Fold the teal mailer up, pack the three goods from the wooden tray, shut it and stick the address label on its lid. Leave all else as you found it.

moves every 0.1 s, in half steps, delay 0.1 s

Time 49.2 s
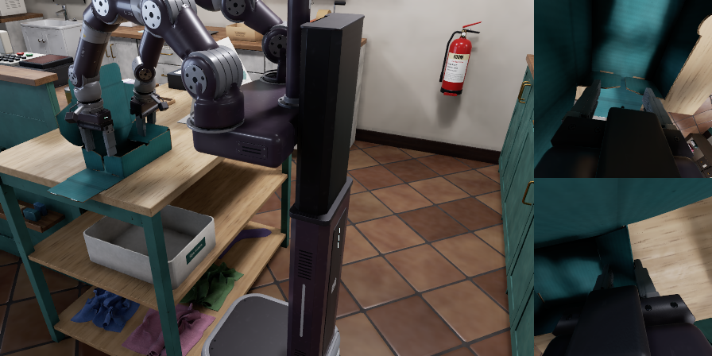C529 R395635579486597519544489589040e440520562 L373630529500600500590500457076e412523504

R500478500491498496500 L500516500515500493500
R498466499492500497500 L500516497525500486500
R498474496 L500518493530500482500
L500520493529500484500
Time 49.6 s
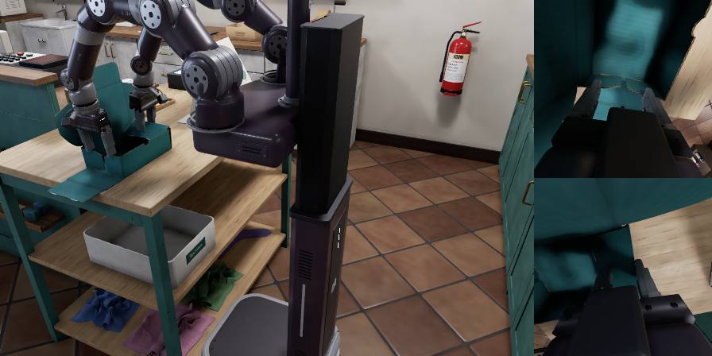C529 R395630578488598514543492590043e441517564 L372630529505599513590501457076e411523500

L501520496518500488500
hold
hold
hold
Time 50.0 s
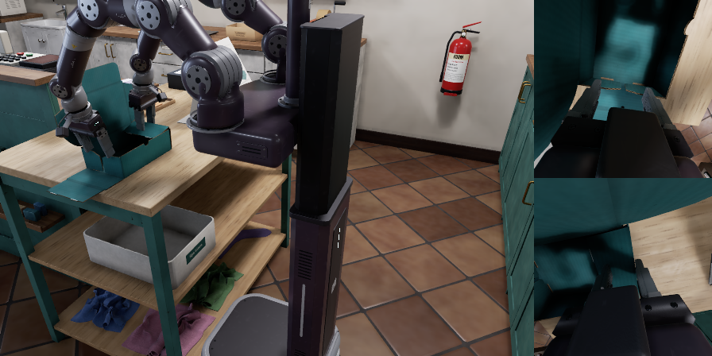C529 R395629578488598514543492590043e441516564 L372630529510596525590502456075e408524495

hold
hold
R497500500
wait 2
R498504496498500499500
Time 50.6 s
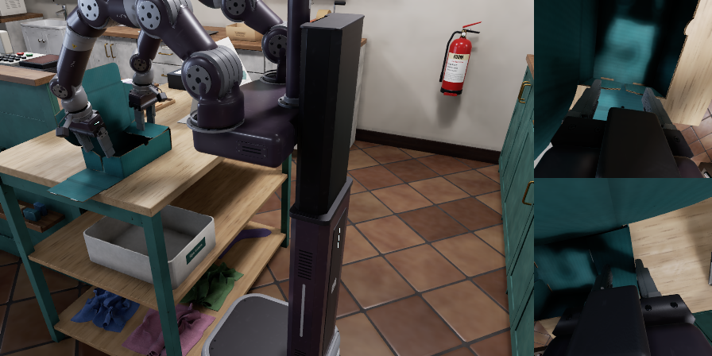C529 R395629578489598514543492590043e441517564 L372630529510596525590502456075e408524495

R499506492
R499514492500502500500
R501522496500500503497
R500524500502500504500
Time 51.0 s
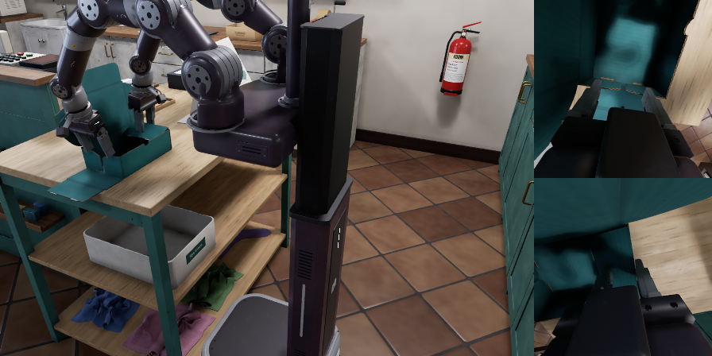C529 R395631577489598514543493590043e441517563 L372630529510596525590502456075e408524495

R500524503503500502500
R500526503503500502500
R500524503503500502500
hold
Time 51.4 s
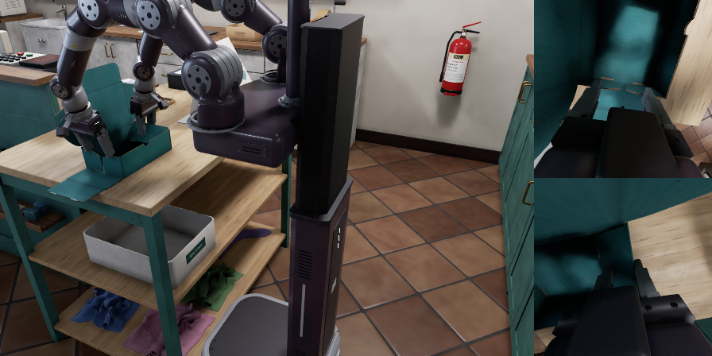C529 R395635578486598517543491590041e440520563 L372630529510596525590502457076e408524495

R500520503500500500500
hold
hold
R500506500490500500500
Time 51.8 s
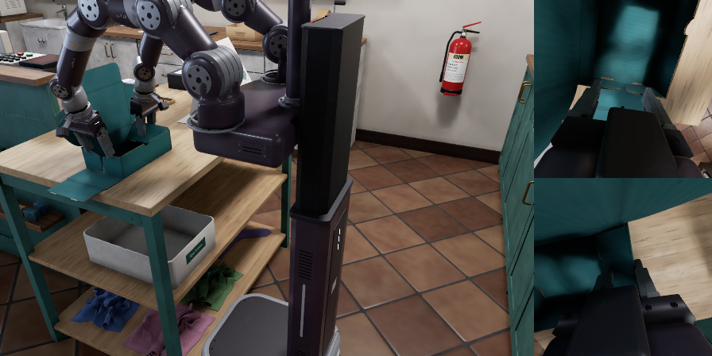C529 R395635578486597518543490590041e440520563 L372630529510596525590502457075e408524495

R500496500484500498500
R500496500480500501500
R498500499477500501500
R497504500477500501500
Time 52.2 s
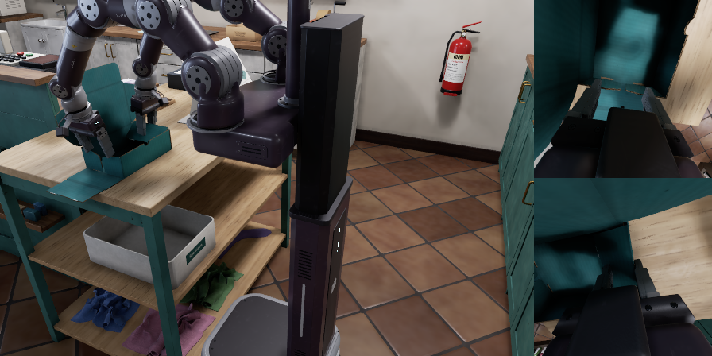C529 R395634577487599506543500590041e440519566 L372630529510596525590502457075e408524495

R496506502479500502500
R497512500486500502500
R499520502494500501497
R499522502
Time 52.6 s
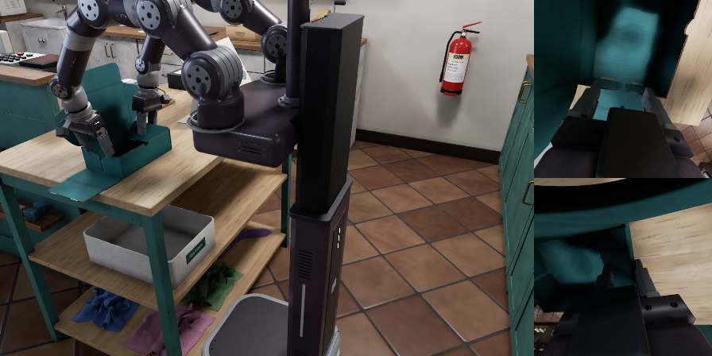C529 R395636577486599494543511590041e440521571 L372630529510596524590502457075e408524495

R499522502500500500497
hold
hold
R498502499
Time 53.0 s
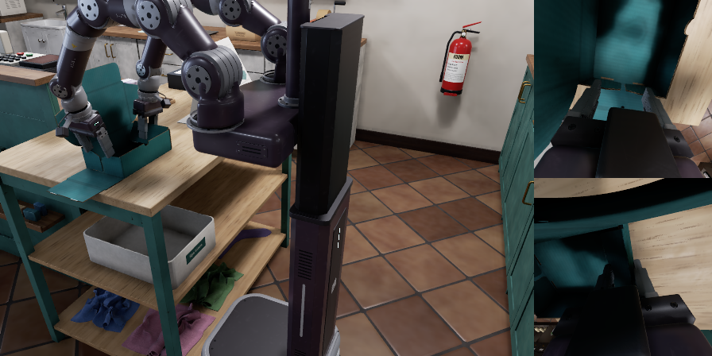C529 R395639578486599494543511590038e439524572 L372630529510596524590502457075e408524495

hold
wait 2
R499504502510500497503
R500506503519500491506
R500506503524500490500
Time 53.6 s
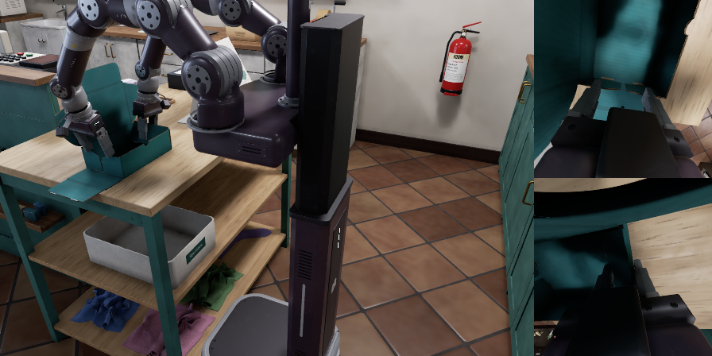C529 R395640578488599498543507590044e439524571 L372630529510596524590502457075e408524495

R500506503525500493500
R499506504524500507500
R499508504521500519500
R499506502516498519500
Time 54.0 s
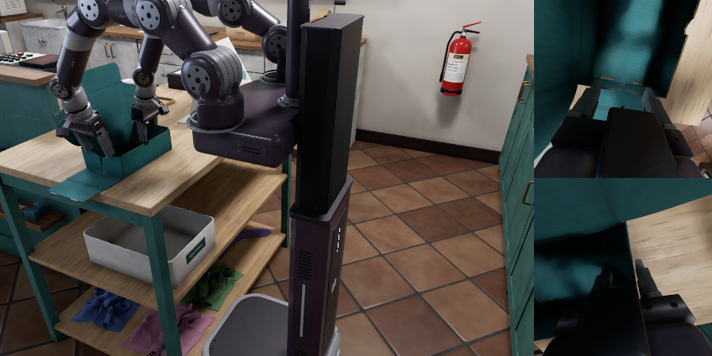C529 R395641579487598516543491590044e437525565 L372630529510596525590502457075e408524495

R500502500514498515500
R500502503514498512500
R502502504514498512493
R501502506513498519500
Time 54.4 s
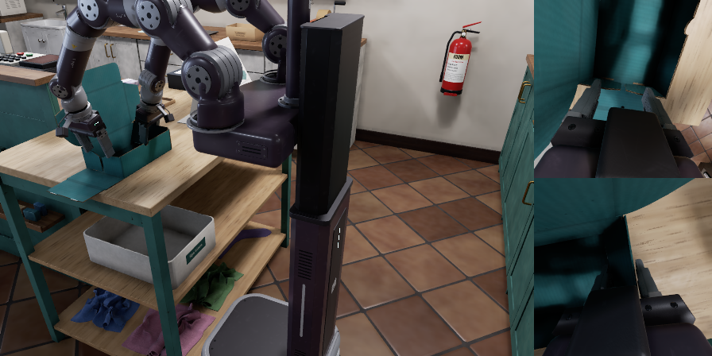C529 R395641579474593526543487589043e443527560 L372630528510596525590502457075e408524495

R503502507514496525485
R505504506515496528500
R504506505513498526490
R507508507508498516482e541530494
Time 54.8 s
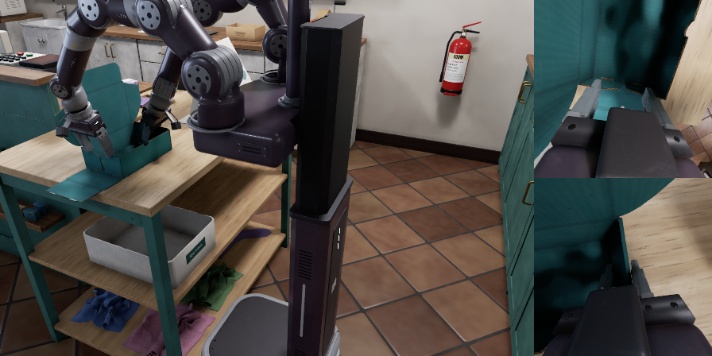C529 R396641580457585532543488590027e455533558 L372630529510596524590502456076e408524495

R506512509e506512499
hold
R502512504
R502518504
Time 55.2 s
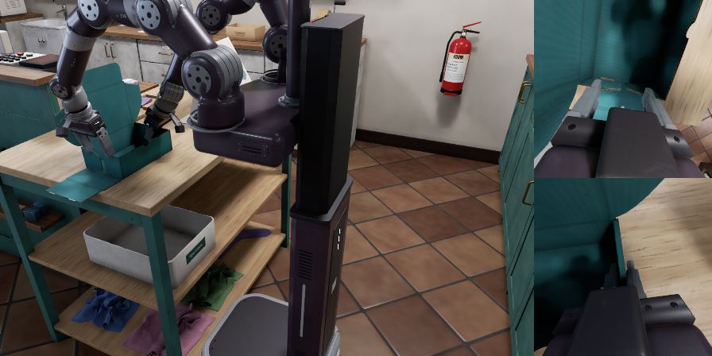C529 R396641581452582532543490590016e461536558 L372630529510596525590502456076e408524495

R502526504505502496495
R503526502
hold
R503520502503500495500
